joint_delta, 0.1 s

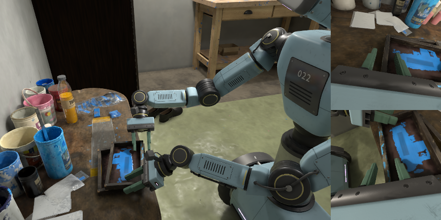R joints 39 18 -4 52 68 -90 92, 559 -229 548, 14 77 -62, 98 -18 0, 46. L joints 40 -8 -50 55 159 42 56, 636 -62 548, 86 -16 -49, -18 -98 0, 46. Torso joints 18. Camera 661 496 1166, -23 -82 -52, -96 27 0

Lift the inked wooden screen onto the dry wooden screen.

R499514508543507471533500 L487519505586528557460500
